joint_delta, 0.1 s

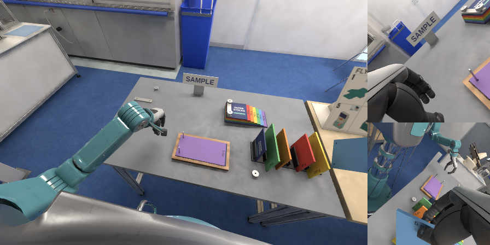R joints 55 67 -39 64 -72 104 88, 402 -485 258, -4 0 -100, 0 100 0, 0, tips 16 38 123, 22 53 123, 3 52 125. L joints 16 27 -28 116 10 -82 35, 447 196 110, 0 0 -100, -100 1 0, 29, tips 15 -25 125, 21 -69 125, 4 -69 126. Torso joints 437. Base. Camera 105 16 636, 60 13 -79, 21 -98 0

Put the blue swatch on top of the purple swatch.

R546514514549509537536499t501521491i498489495m501490495 L500500500500501501500501t500501499i500500500m500500500 B500500500
